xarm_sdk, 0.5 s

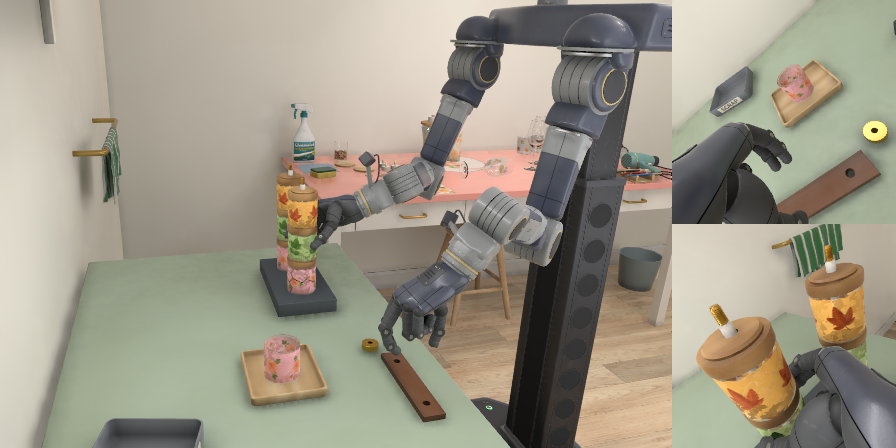R 578 52 938, 69 44 -58, 54 -84 0, 51, tips 15 13 125, 24 78 125, 6 79 125, -10 41 58, -22 41 52. L 478 388 881, 0 0 -100, -100 2 0, 51, tips 15 -13 124, 24 -80 125, 6 -79 125, -10 -40 66, -21 -39 59. Base. Camera 838 1118 1344, -28 -91 -32, -96 28 3
right.set_servo_cartesian([577.9, 51.7, 938.1, 179.9, -54.8, 32.4])
right.set_gripper_position(449)
right.move_thumb(14.9, 13.0, 124.5)
right.move_index(23.7, 78.4, 125.3)
right.move_middle(6.3, 79.1, 124.9)
right.move_ring(-9.6, 41.3, 57.5)
right.move_little(-21.5, 40.9, 52.3)
left.set_servo_cartesian([478.3, 388.1, 881.0, 179.8, -0.1, -91.1])
left.set_gripper_position(453)
left.move_thumb(15.0, -13.4, 124.4)
left.move_index(23.9, -79.5, 125.1)
left.move_middle(5.9, -79.5, 125.0)
left.move_ring(-9.6, -40.1, 65.7)
left.move_little(-21.4, -38.8, 59.4)
base.move(0.0, 0.0, 0.0)

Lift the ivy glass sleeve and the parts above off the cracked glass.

right.set_servo_cartesian([578.0, 52.5, 1006.9, 180.0, -55.0, 32.4])
right.set_gripper_position(321)
right.move_thumb(18.2, 47.8, 116.3)
right.move_index(21.8, 61.7, 122.5)
right.move_middle(5.4, 60.3, 120.2)
right.move_ring(-10.6, 42.9, 55.3)
right.move_little(-21.5, 41.7, 50.6)
left.set_servo_cartesian([483.7, 344.3, 890.5, 183.2, -5.3, -82.0])
left.set_gripper_position(727)
left.move_thumb(15.0, 1.6, 124.3)
left.move_index(23.9, -95.5, 125.1)
left.move_middle(5.9, -95.5, 125.0)
left.move_ring(-9.6, -40.0, 65.6)
left.move_little(-21.2, -38.7, 59.4)
